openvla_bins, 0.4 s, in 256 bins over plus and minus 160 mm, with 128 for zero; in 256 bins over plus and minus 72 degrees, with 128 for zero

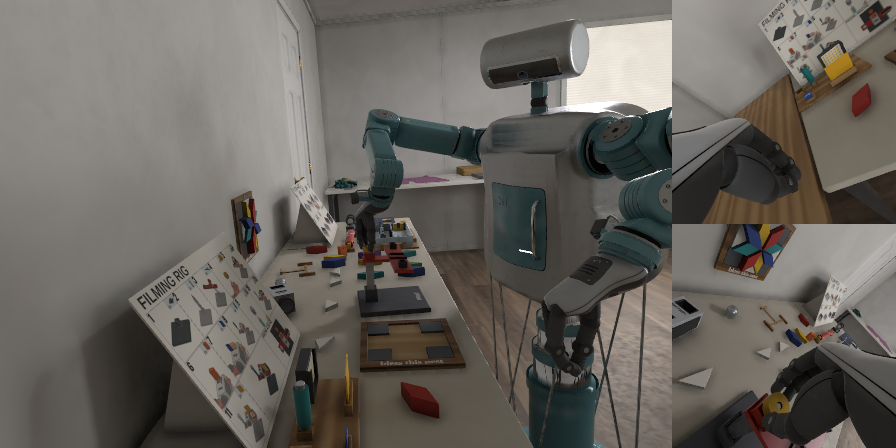R 85 56 1160, 6 98 19, -30 -17 94, 23, tips 16 28 124, 25 64 125, 6 67 125. L 299 172 550, 8 98 19, 97 -13 23, 0, tips 14 -44 124, 24 -51 125, 6 -53 125. Base. Camera 454, -8 -98 -19

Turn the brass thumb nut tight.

128 127 128 128 130 128 27 126 106 136 130 141 132 128 140 132 128 128 128 128 128 128 0 128 128 128 128 128 128 128 128 128 128 128 128
